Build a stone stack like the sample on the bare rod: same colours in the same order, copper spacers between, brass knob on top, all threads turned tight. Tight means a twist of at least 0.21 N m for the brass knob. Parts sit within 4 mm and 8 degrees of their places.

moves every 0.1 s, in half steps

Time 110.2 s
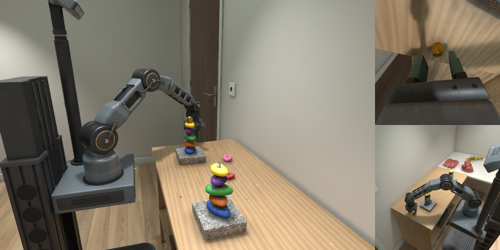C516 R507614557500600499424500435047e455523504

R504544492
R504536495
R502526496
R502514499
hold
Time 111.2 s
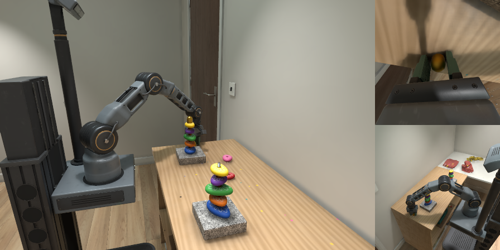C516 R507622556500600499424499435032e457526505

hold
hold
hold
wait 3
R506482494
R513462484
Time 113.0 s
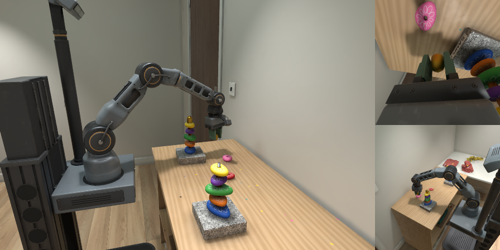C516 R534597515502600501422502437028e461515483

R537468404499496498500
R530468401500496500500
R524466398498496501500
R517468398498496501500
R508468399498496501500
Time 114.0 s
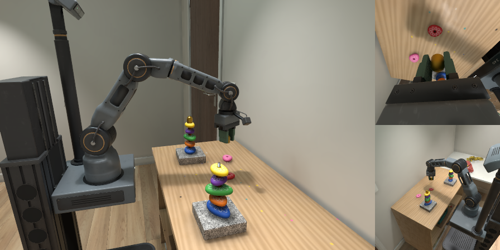C516 R538581465500600500427500432028e456507462

R469470398499498503500
R465472401501498504500
R461472401501498504500
R460472404
R459474402499500503500
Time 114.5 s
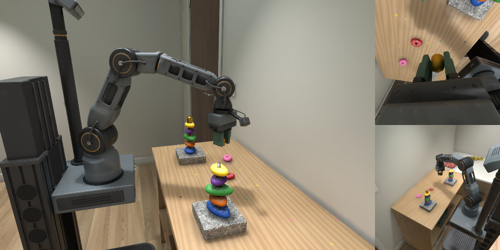C516 R528573437497600500428498430028e449503453

R459476402
R459478402501500502500
R462476403
R472480399499504498500
R483484401499508498500
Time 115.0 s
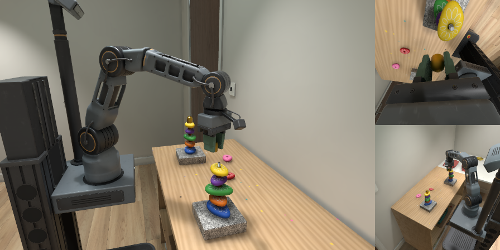C516 R519568414497600501428499431028e444501446

R498492420498510497500
R510496446496508498500
R510500472496504498500
hold
hold
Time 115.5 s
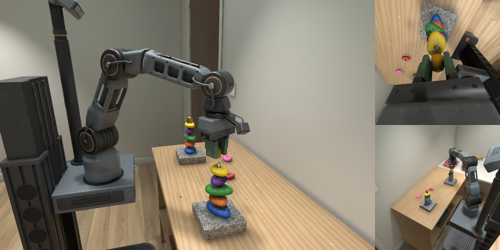C516 R519567401499600500424499435028e446504441

hold
hold
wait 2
R507504493
R513510487
R511520488
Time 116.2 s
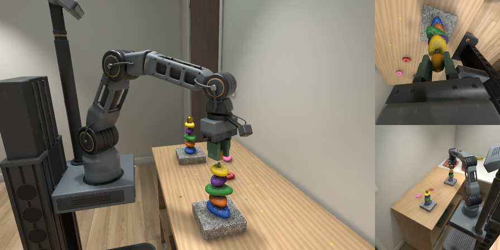C516 R521569399499600500424499435028e448505440

R504524495
R500524500
R500520500
R501514502
hold
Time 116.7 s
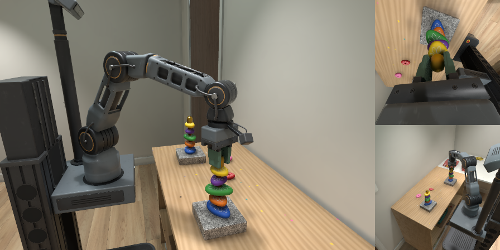C516 R521573399499600499424499435028e449505439

hold
R500502500502516499500
R500500500502536499500
R500500500500566500500
R500500500500594500500
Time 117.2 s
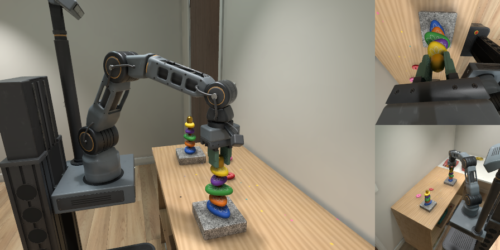C516 R521573399499600500407499464028e449506439

R501500502500608500500
R501500502500610500500
R501500502502610499500
R501500502502610499500
R503500501500610500500
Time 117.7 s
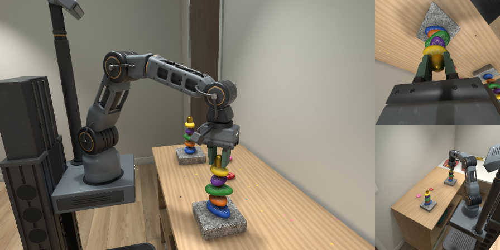C516 R521573399499600500419499558028e449506439

R503500501500610500500
R503500501500610500500
R503500501500610500500
R503500501500610500500
R503500501500610500500
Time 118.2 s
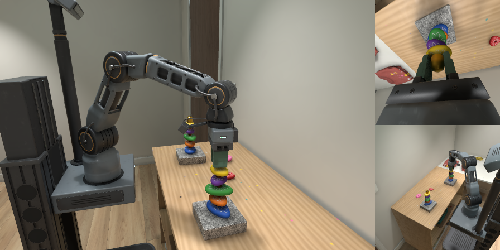C516 R521573399499600500504500600028e449506439

R503500501500610500500
R504500499500610500500
R503500498500610500500
R503500498500610500500
R503500498499610498500
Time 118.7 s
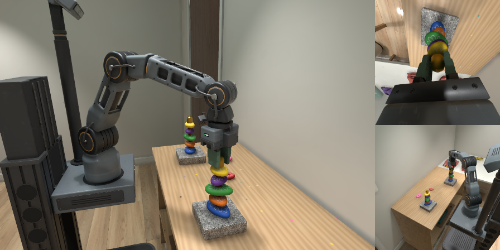C516 R521573399499600501586501551028e449506439

R503500498499610498500
R502500499500610500500
R502500499500610500500
R502500499500610500500
R502500499500610500500
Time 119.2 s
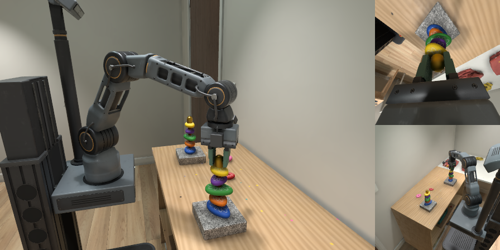C516 R521573399499600500590501457028e449506439

R501500497500612500500
R501500497500612500500
R501500497500610500500
R500500500500610500500
R500500500500610500500
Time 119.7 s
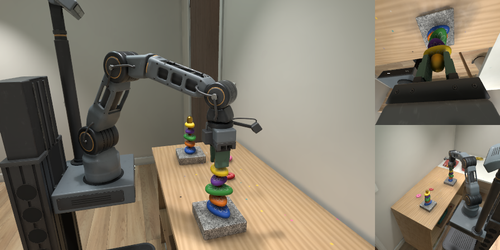C516 R521573399499600500513500401028e449506439

R500500500500604500500
R500500500500566500500
hold
hold
hold
R500502500501500502510
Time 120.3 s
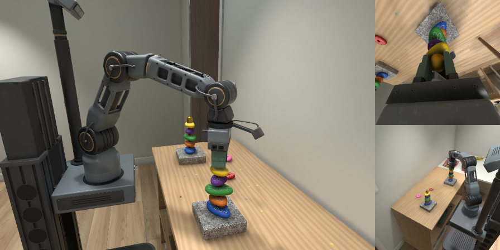C516 R521574399499600500474500403028e449506439

R500502500501500502507
hold
hold
R500500500
hold
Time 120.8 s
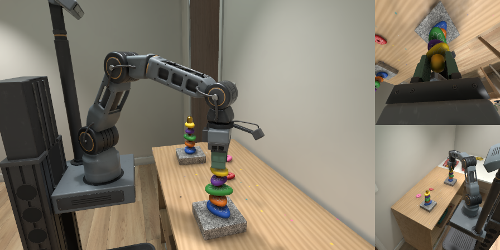C516 R521574399499600500474500403035e449506439

R500500500500476500500
R500500500500432500500
R500500500500398500500
R500500500500386500500
R500500500500384500500
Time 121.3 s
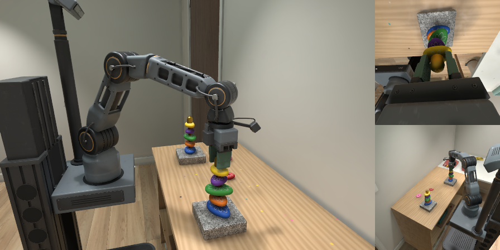C516 R521574399499600500545501410035e449506439

R500500500502386499500
R500500500502386499500
R500500500500386500500
R500500500500384500500
R500498500500384500500
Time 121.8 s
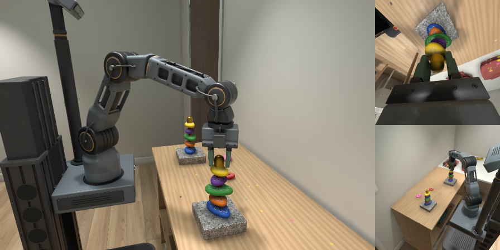C516 R521574399499600500600501492035e449506439

R500500500500384500500
R500500500500384500500
R500500500500386500500
R500500500500386500500
R500500500500384500500
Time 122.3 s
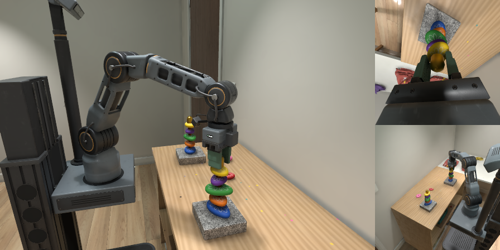C516 R521574399499600500558501582035e449506439

R500500500500384500500
R500500500500384500500
R500500500500386500500
R500498500500386500500
R500498500500384500500
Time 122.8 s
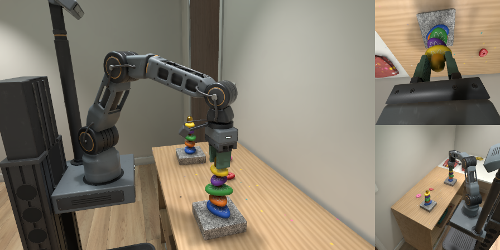C516 R521574399499600500469500595035e449506439

R500500500500386500500
R500500500500384500500
R500500500500386500500
R500500500500384500500
R500500500500384500500
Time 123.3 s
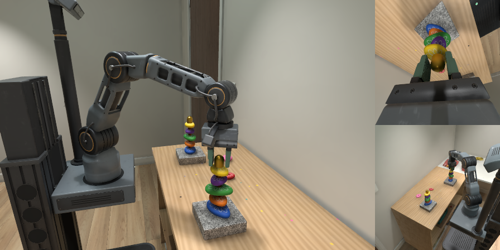C516 R521574399499600500402499522035e449506439

R500500500500384500500
R500500500500384500500
R500500500500384500500
R500500500500410500500
R500500500500454500500
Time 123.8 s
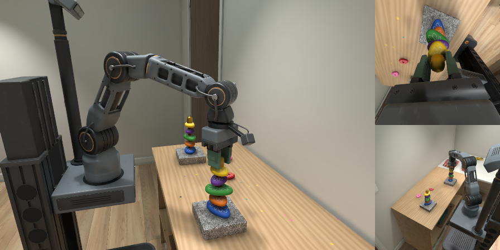C516 R521574399499600500427499431035e449506439

hold
hold
R500500500500502500465
hold
hold
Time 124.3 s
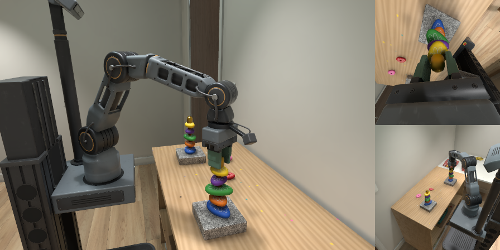C516 R521574399499600500431499427035e449506439

hold
hold
hold
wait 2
R500500500500546500500
R500500500500592500500
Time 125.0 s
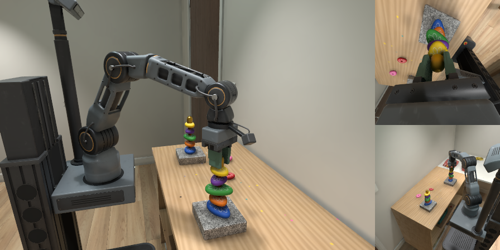C516 R521574399499600500430499429028e449506439

R500500500500614500500
R500500500500614500500
R500500500500614500500
R500500500500614500500
R502500499500616500500
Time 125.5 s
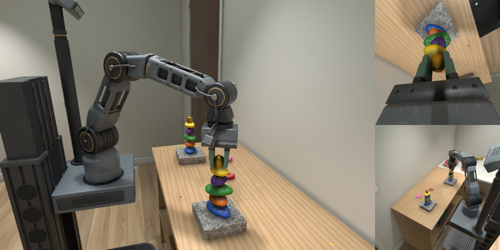C516 R521574399499600500402499522028e449506439

R503500501500616500500
R503500501500616500500
R503500501500614500500
R503500501500614500500
R502500499500616500500
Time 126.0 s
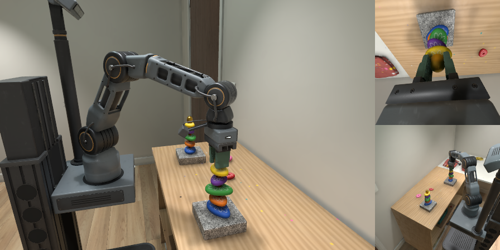C516 R521574399499600500479500598028e449506439

R502500499500616500500
R502500499500616500500
R502500499500616500500
R502500499500616500500
R502500499500614500500
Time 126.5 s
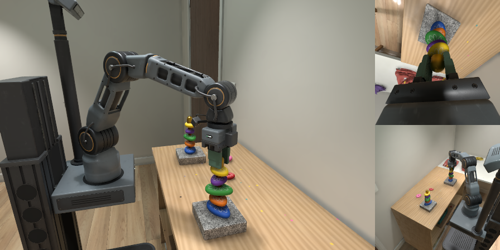C516 R521574399499600500566500575028e449505439

R502500499500616500500
R502500499500616500500
R502500499500614500500
R502500499500616500500
R502500499500616500500
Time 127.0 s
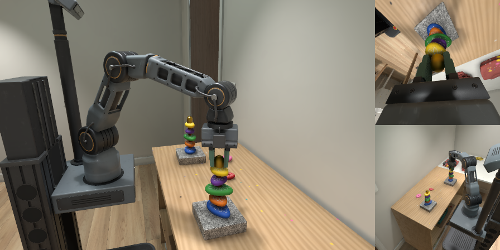C516 R521574399499600500598501482028e449506439

R501500497500616500500
R501500497500616500500
R501500497500614500500
R501500497500616500500
R500500500500616500500
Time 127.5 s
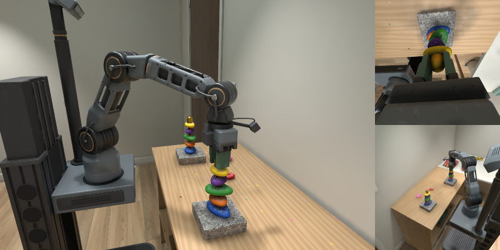C516 R521574399499600500525500403028e449506439

R500500500500608500500
R500500500500570500500
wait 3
R500500500500500500510
R500500500500500500507
hold
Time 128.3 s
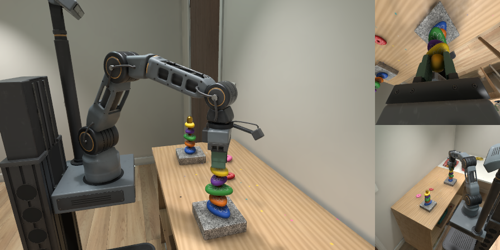C516 R521574399499600500473500404028e449506439

hold
hold
hold
R500500500500476500500
R500500500500432500500
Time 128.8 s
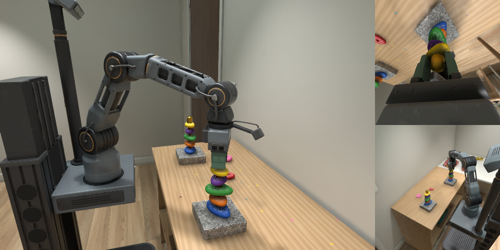C516 R521574399499600500479500402035e449506439

R500500500500398500500
R500500500500386500500
R500500500500384500500
R500500500500384500500
R500500500500386500500
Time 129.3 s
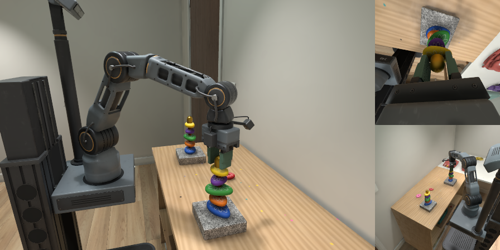C516 R521574399499600500569500428035e449506439

R500500500500384500500
R500500500501384502500
R500500500501384502500
R500500500500384500500
R500500500500386500500
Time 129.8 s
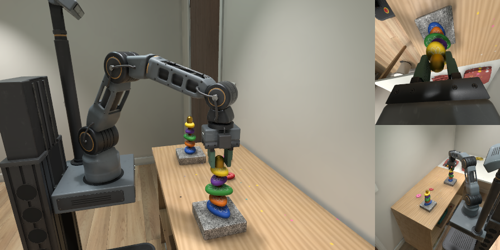C516 R521574399499600500597501523035e449506439

R500500500500386500500
R500500500500386500500
R500500500500384500500
R500500500500386500500
R500500500500384500500
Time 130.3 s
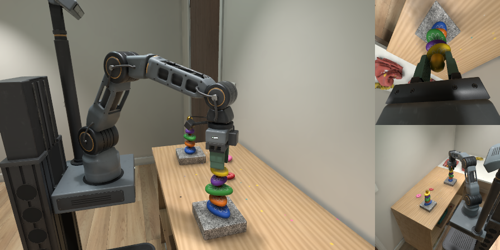C516 R521574399499600500530500595035e449506439

R500500500500384500500
R500498500500384500500
R500500500500384500500
R500500500500384500500
R500500500500384500500
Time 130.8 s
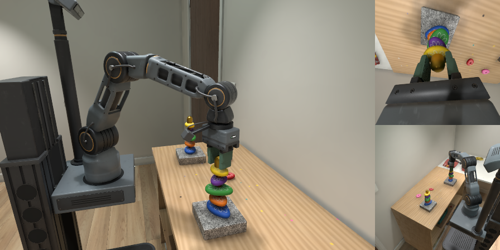C516 R521574399499600500433499574035e449506439

R500500500500386500500
R500500500500384500500
R500500500500384500500
R500500500500386500500
R500500500500384500500
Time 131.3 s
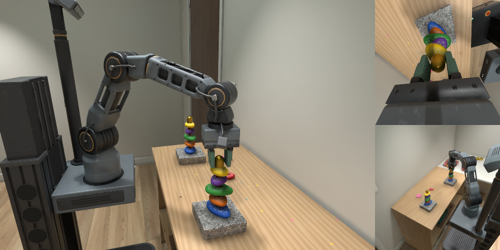C516 R521574399499600500402499481035e449506439

R500500500500386500500
R500500500500410500500
R500500500500454500500
hold
R500500500500498500500
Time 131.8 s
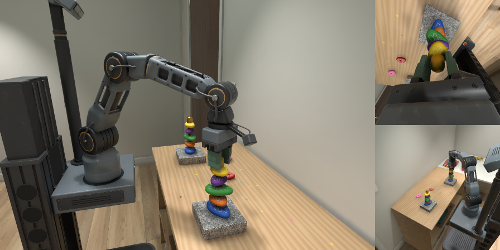C516 R521574399499600500431499427035e449506439

R500500500500500500465
hold
hold
hold
hold
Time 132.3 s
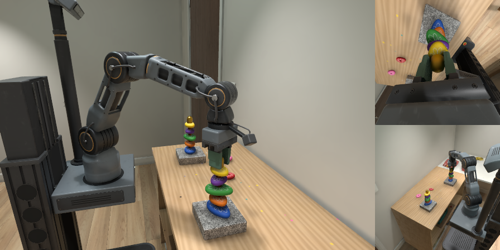C516 R521574399499600500431499427028e449506439

hold
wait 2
R500500500500546500500
R500500500500592500500
R500500500500612500500
R500500500500614500500
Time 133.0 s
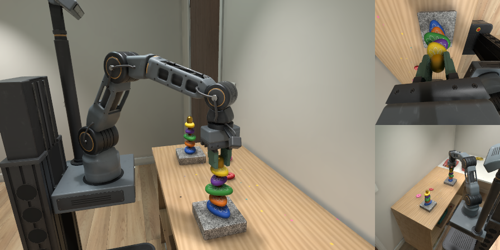C516 R521574399499600500404499471028e449506439

R500500500500616500500
R500500500500616500500
R502500499500614500500
R502500499500616500500
R502500499500614500500
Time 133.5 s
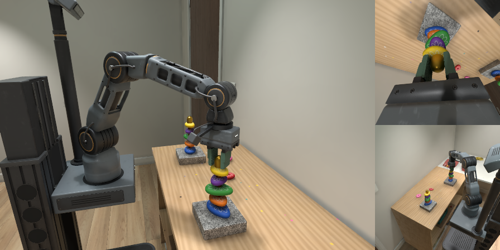C516 R521574399499600500426499568028e449506439

R502500499500614500500
R502500499500616500500
R502500499500616500500
R502500499500616500500
R502500499500614500500
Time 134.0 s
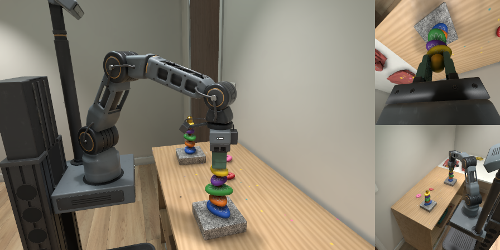C516 R521574399499600500521500598028e449506439

R502500499500614500500
R502500499500616500500
R502500499500616500500
R502500499500616500500
R502500499500614500500
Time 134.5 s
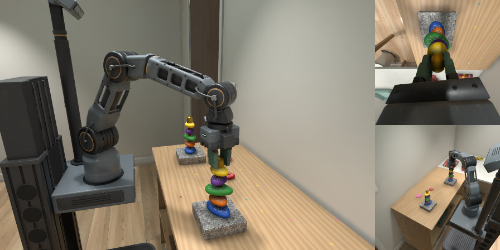C516 R521574399499600500595501532028e449506439

R501500497500614500500
R501500497500616500500
R501500497500616500500
R501500497500616500500
R501500497500616500500
